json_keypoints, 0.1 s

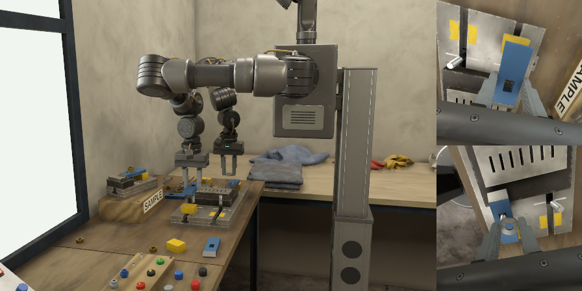R 330 -97 122, 0 -1 -100, 100 0 0, 28. L 417 87 118, 0 -1 -100, 100 0 0, 36. Base. Camera -5 1362 542, 24 -95 -21, -97 -25 -1
{"right": {"points": [329.4, -96.8, 242.3, 305.3, -97.5, 122.3, 353.8, -97.3, 122.3]}, "left": {"points": [416.5, 87.7, 238.0, 444.8, 86.6, 118.1, 389.2, 86.8, 117.9]}, "base": [0.0, 0.0, 0.000]}

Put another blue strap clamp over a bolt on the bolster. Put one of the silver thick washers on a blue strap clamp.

{"right": {"points": [319.1, -87.5, 242.7, 308.7, -87.8, 122.8, 328.7, -87.7, 122.7]}, "left": {"points": [416.7, 86.9, 239.6, 440.1, 86.0, 119.7, 394.3, 86.1, 119.5]}}
